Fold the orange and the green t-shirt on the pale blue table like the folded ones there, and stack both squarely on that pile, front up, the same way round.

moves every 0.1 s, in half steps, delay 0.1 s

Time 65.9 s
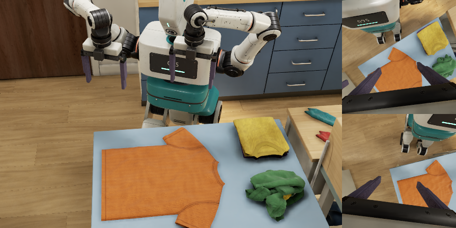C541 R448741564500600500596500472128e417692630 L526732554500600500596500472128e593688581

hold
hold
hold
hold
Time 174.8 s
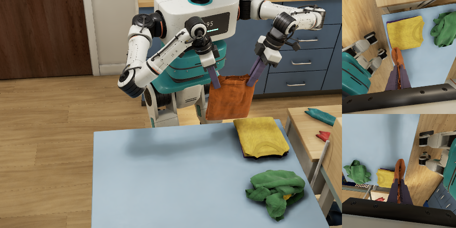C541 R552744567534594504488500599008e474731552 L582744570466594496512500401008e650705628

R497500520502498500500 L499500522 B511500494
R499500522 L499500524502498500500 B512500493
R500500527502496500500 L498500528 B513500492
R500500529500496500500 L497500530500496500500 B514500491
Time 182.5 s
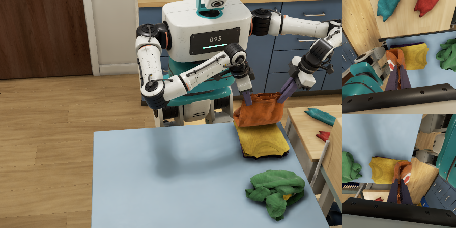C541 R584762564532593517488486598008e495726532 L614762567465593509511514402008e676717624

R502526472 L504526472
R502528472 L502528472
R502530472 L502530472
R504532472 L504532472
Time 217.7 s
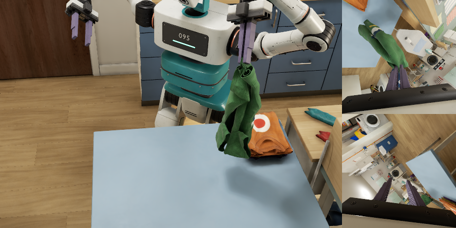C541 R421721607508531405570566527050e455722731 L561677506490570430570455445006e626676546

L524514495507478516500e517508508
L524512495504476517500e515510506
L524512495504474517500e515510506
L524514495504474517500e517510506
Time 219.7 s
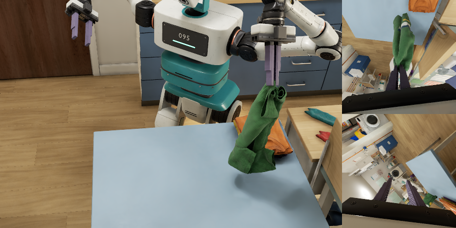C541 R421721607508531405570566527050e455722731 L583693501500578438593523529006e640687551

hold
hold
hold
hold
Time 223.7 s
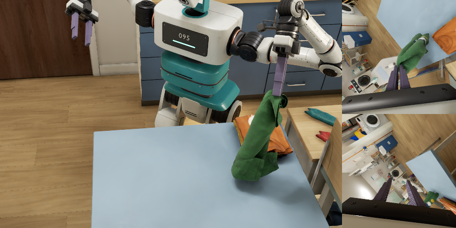C541 R421721607508531405570566527050e455722731 L589705504487580442542558570006e648706553

L465508502507498497500e483476484
L452506501506500499500e476470480
L440506501508502500500e470462479
L432504501506500499500e463456475
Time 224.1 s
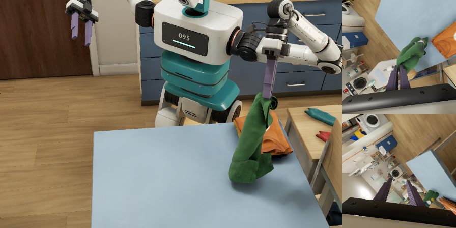C541 R421721607508531405570566527050e455722731 L580707504489583446542553573006e645701550

L424504501507500497500e456448476
L420504500507500497500e453446479
L420506500506500499500e451446483
L422508501506500499500e448450484
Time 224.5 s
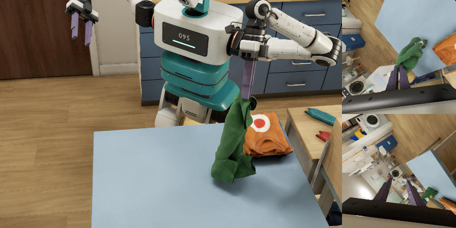C541 R421721607508531405570566527050e455722731 L563708504491586450543548576006e636689545

L426508500506502499500e446458484
L428510500508502500500e444466483
L432512501508500500500
L436516500508500502500
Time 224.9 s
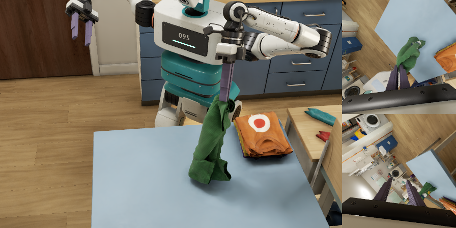C541 R421721607507531405570566527050e455722731 L547710504492589456544543579006e623679541

L438522500510502502500
L438526502510502502500
L438530502510500502500
L436532502510500502500
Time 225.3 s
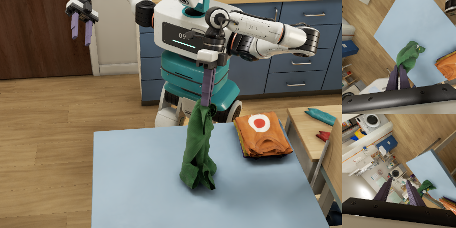C541 R421721607507531405570566527050e455722731 L533716504491592463544537582006e612676537

L438536502510502502500e452496487
L440538501510502502500e453498489
L442538501508502502500
L446534502508500502500
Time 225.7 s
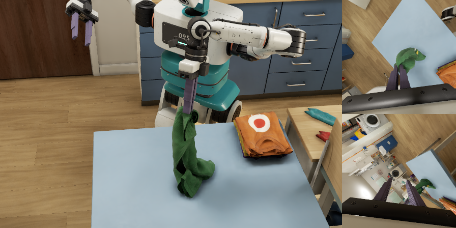C541 R421721607508531405570566527050e455722731 L520724504490595470544531584006e600675534

L467520501505500503500
hold
L500500500
hold
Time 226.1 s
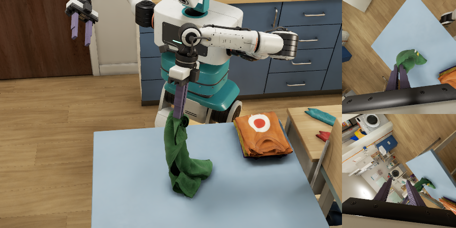C541 R421721607508531405570566527050e455722731 L514728505489596473544529585006e594676532

L500500500
hold
hold
hold
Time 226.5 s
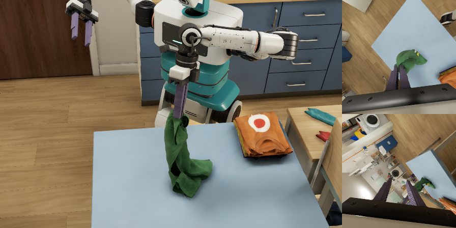C541 R421721607508531405570566527050e455722731 L514728505489596473544529585006e595677532

hold
hold
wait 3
L480518506502498500500
L459536509504494501500
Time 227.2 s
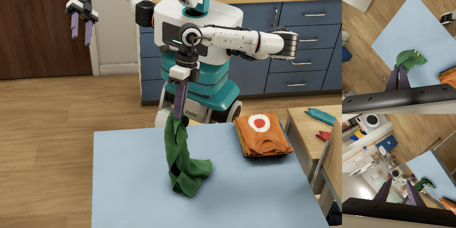C541 R421721607508531405570566527050e455722731 L513728505489596473544529585006e595676532

L451544509504492501500
L453544510503494503500
L457542511505494503500
L457542511505494503500
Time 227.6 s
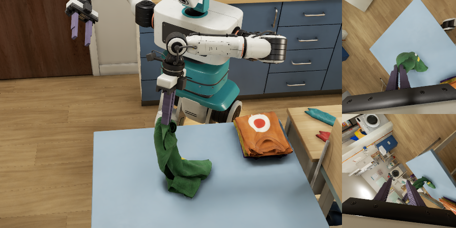C541 R421721607508531405570566527050e455722731 L503737507489596475539527588006e586679530

L455542510503494503500e460508497
L457542509503492503500e459508499
L459542509505492503500
L459544509505494503500
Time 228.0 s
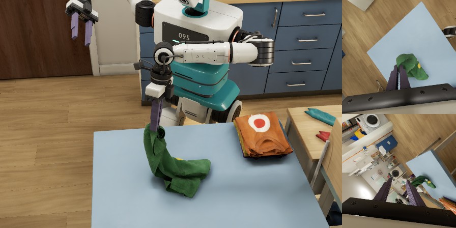C541 R421721607508531405570566527050e455722731 L493747509489597478534524591006e577681529

L459542509
L461542508502498502500
L461542508502498502500
L461542508502498502500
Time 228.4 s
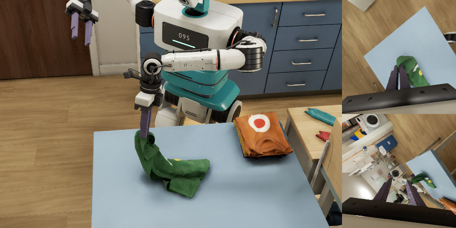C541 R421721607508531405570566527050e455722731 L484756511488597480531522592006e568686528

L461542508502498502500
L463542508
L464542506502500502500e466518506
L464542506502498502500
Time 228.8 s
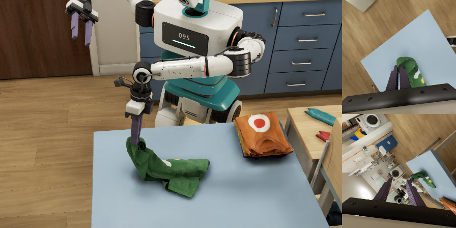C541 R421721607508531405570566527050e455722731 L476766512487597481530522593006e560691528

L465542508502498502500
L466542506502498502500
L466542506502500502500
L466542506502500502500
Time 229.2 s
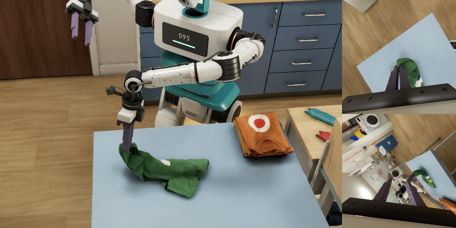C541 R421721607508531405570566527050e455722731 L468775514487598483528520594006e552696530

L466542505
L466542505
L468542505502500502500
L470540505
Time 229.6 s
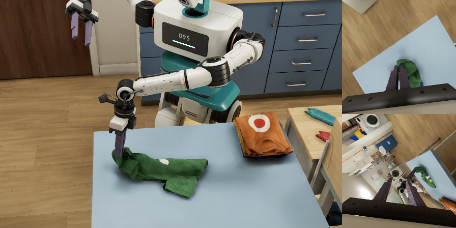C541 R421721607508531405570566527050e455722731 L461785515486598484528520594006e545704532

L470540503
L470538503500502502500e474526517
L481524502e485512511
L496508501500500502500
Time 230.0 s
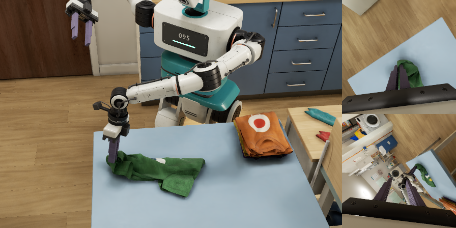C541 R421721607508531405570566527050e455722731 L455793516485598484529519594006e538711535

hold
hold
hold
hold
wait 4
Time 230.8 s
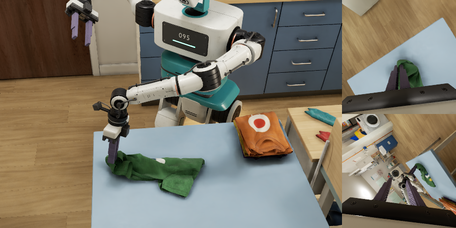C541 R421721607508531405570566527050e455722731 L454794516484597484528520594006e538711536

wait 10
L498500500
L496504501500500500503
L491508502500500500510
L489508502
L491506502500500500518
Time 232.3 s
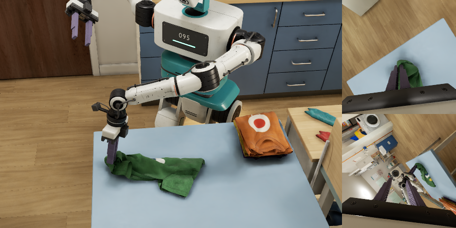C541 R421721607508531405570566527050e455722731 L453795516484597484528520594008e537712536

L491504502
L491504502500500500508
L491502502
L491500502
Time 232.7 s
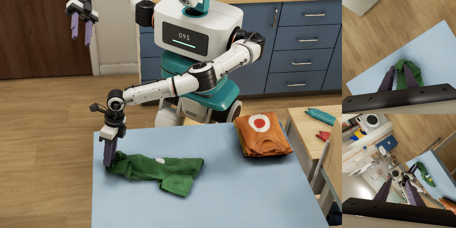C541 R421721607508531405570566527050e455722731 L451796516484598484528520594032e534713538

L491498502
L491494502500500500503
L491490504
L491486502
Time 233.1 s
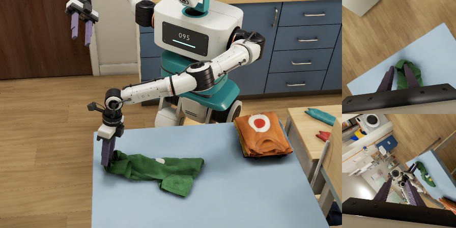C541 R421721607508531405570566527050e455722731 L449795517484598484528520594035e533714540

L493482503
L495480503
L500474500500504500500
L507468497498510500500
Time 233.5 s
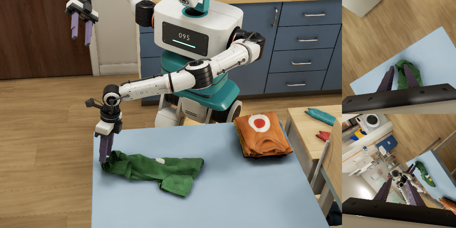C541 R421721607508531405570566527050e455722731 L448791518484598484529520594035e532712541

L515460495498512498500
L522454495498512498500
L526454494498512498500e528464484
L530454493498512498500e530462484
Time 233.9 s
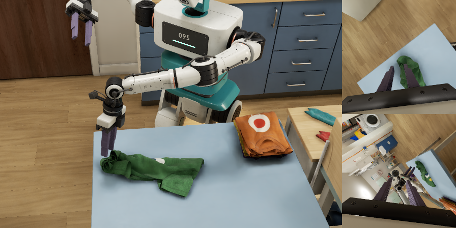C541 R421721607508531405570566527050e455722731 L452781517484597484537521590035e535707538

L530460493498512498500
L530470493498514498500
L531480491499518496500
L531486489499522496500
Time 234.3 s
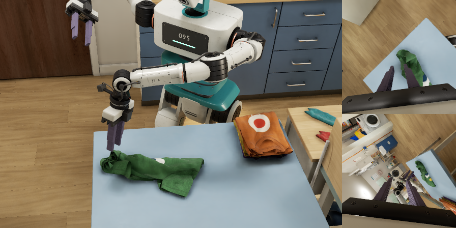C541 R421721607508531405570566527050e455722731 L458774515484597484547522586035e543700534

L533488489497526495500
L535488490497526495500
L536490488499526494500
L536492486499526494500
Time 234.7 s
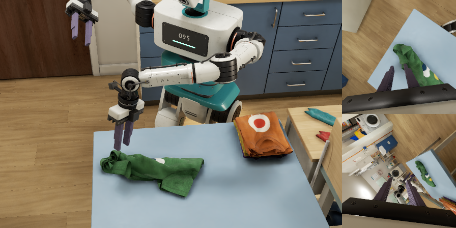C541 R421721607508531405570566527050e455722731 L466771513484598485563521575035e550698530

L538494486497526493500e534490487
L542494485497526495500e536490486
L543494483499524496500e538494486
L545496482499524494500
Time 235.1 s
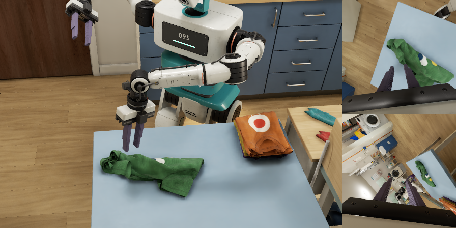C541 R421721607508531405570566527050e455722731 L475769509486598487578519560035e558697527

L545496482497526493500
L543498483497524495500
L527500490498514498500
L509500496
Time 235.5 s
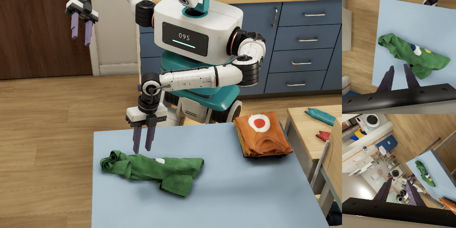C541 R421721607508531405570566527050e455722731 L484769506487598488588517545035e566696524

hold
hold
R504512472507502495500 L513502495500512498500
R506522446516506491497 L525504487499526496500
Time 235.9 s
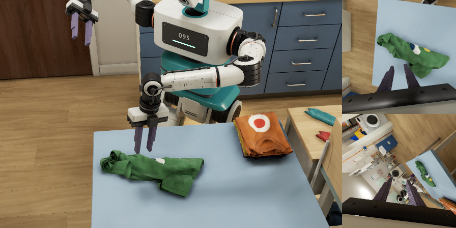C541 R421722606507531405571566527050e455722731 L485769505487598488589517543035e567697524

R508526436518506492500 L531506482499530496500
R508526438516506491500 L530504484499530496500
R510526441516508491500 L528504486499530496500
R509526443516508491500 L525506487499530496497e519502496
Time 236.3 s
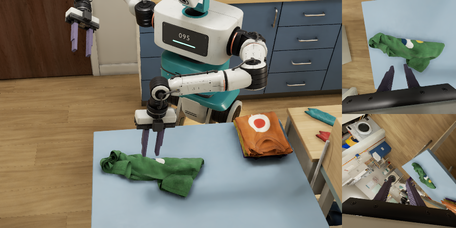C541 R423728592506544410576556532048e443711725 L491769502488599490597514521035e573698522

R511528443519508490500 L528508486501530496500e517498498
R509528443519506490497 L526506485501530496500e521506497
R511528443517506489500 L525506487499530496500e517510496
R511526445516508491500 L525508489499530496500e515510495
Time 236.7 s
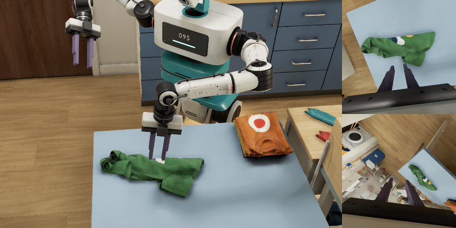C541 R425734579506556417581546536044e428704712 L497771499488599493599511498032e577699522

R508526446516508491500 L525510489499528496500e515504497
R508526446517508489500 L524510487499528496500e513506497
R508528448519508490500 L522508486499530496500
R510526449518508492497 L521510488499530496500
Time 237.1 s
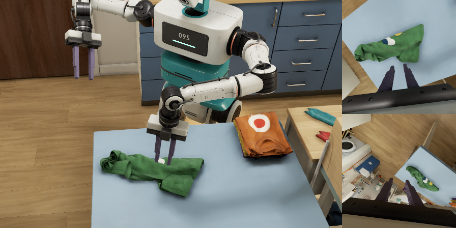C541 R427740568506566425586535537044e411720691 L503773497490599494597508476032e581701521

R514528450518508492500 L519510490499530496500
R514530450518506492496 L519510490499530496500
R513530452518506492500 L519510490499530496500
R513528454516506491500 L517510489499530496500
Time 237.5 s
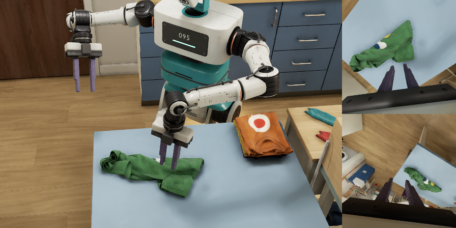C541 R430746556507575435590524536040e406733665 L507775494492600495589505454032e583703520

R513528454515508495500 L516510491500528498500
R513528454515508497500 L516512491502528498500
R515528454513508499500 L514514491502528498500
R514528456513508499496 L512512491502528498500e504502501
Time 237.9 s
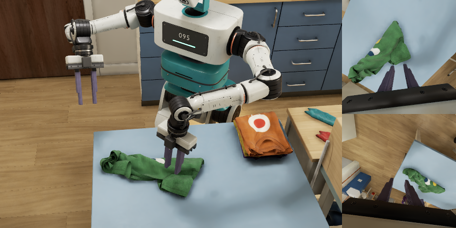C541 R433752546506583444593516534040e407735647 L511778492493600498576504435032e585705520

R516528458513510499500 L514512493502530498500
R518530459515510497500 L514514491502530498500
R518528459515508497500 L514516491502528498500
R520530459513508499500 L512518492502528498500
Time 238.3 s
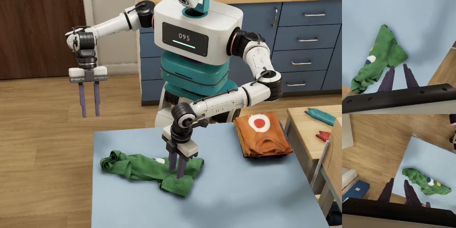C541 R437759537504588453595511529036e411736632 L514781490494600501560505420032e586707520

R521530462513508499500 L512518492502530498500
R522530460513508499497 L512518492502530498500
R522528460513508499500 L512518494502528500500
R523530464515508497500 L512518494502528500500
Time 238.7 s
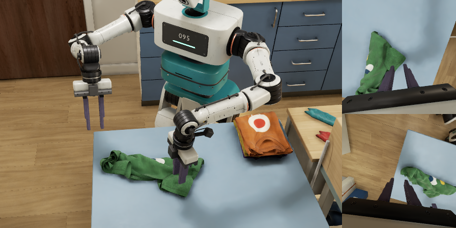C541 R441766528503593463597507524036e417735619 L516785489496600504540506409032e586710519

R523530464515510497500 L510518492502528498500
R523530464513510499500 L510522494502530498497
R524530467513508499500 L508522494502530498497
R524530467513508499497 L508520494500528498500e492504500
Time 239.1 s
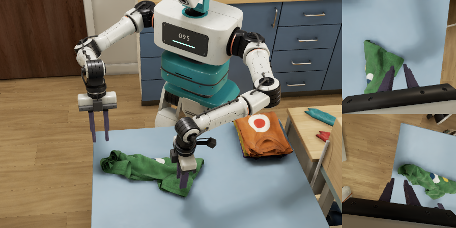C541 R446772520502596473598503518033e426734608 L519789487497600507519508402032e586713519

R524530467513508499500 L507522495500528498500
R523528470513508499500 L505520495502528500500
R515516481 L502512498502516500500
L502504500500504500500
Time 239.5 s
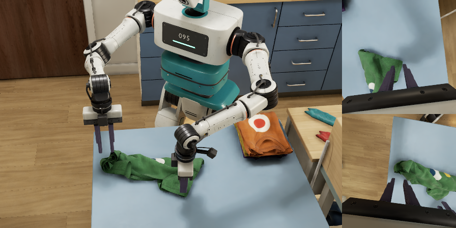C541 R452779513502599483599500512030e437731597 L520794486500600509498509400029e584715519

hold
L500500500
hold
R500502500
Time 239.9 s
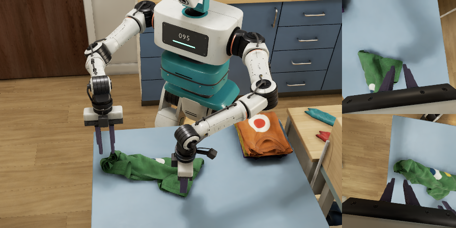C541 R452779513502598483599500512030e438731596 L520794486500600509498509400029e584715519

hold
R500500500
hold
R500502500 L500502500
R504522499504500499500 L500512498
R506544499508500500500 L501522496
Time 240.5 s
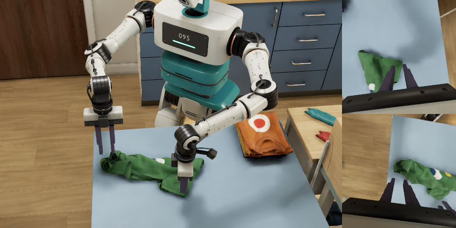C541 R452779513502598482599500512030e437731597 L520794486500600509498509400029e584715519

R509550498508500502500 L501526496498498500500
R506546499506500501500 L500524498498496500500
R504542501506500501500 L502522500
R502538500508500502500 L500520498500498500500
